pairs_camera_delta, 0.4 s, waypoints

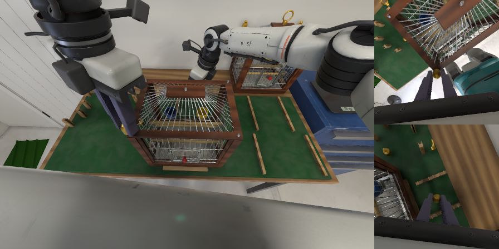R 28 -142 622, -23 42 88, 53 -70 47, 24. L -136 3 304, -6 62 78, 85 44 -28, 24. Base. Head 7 57. Camera 1350, 0 -54 -84

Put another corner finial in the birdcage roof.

R: position x=+33 y=-63 z=-128 rotation rx=-0.9 ry=-2.0 rz=+3.1 grip=-8 | L: position x=+0 y=+0 z=+0 grip=-10 | base forward=+0 left=+0 turn_left=+0.0 | head pan=-0.1 tilt=+0.0
